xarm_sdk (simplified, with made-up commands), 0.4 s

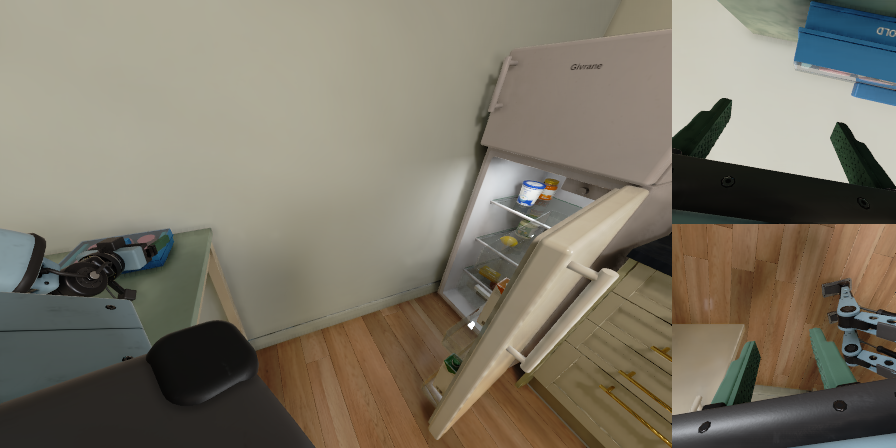R 315 -425 447, 0 11 -99, -100 7 1, 50. L 204 770 440, 60 77 -22, -79 62 1, 97. Base. Head 41 32. Camera 182 59 801, 64 56 -53, 66 -75 0
right.set_servo_cartesian([315.2, -425.3, 446.7, 179.6, 6.3, -94.2])
right.set_gripper_position(385)
left.set_servo_cartesian([203.6, 769.9, 440.3, 177.2, 77.0, -131.0])
left.set_gripper_position(753)
base.move(0.0, 0.0, 0.0)
head.move(41.3, 32.1)

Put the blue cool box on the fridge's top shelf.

right.set_servo_cartesian([315.0, -425.3, 446.6, 179.6, 6.3, -94.2])
left.set_servo_cartesian([145.6, 851.2, 446.8, 177.9, 76.1, -124.6])
base.move(0.1, 0.1, 0.0)
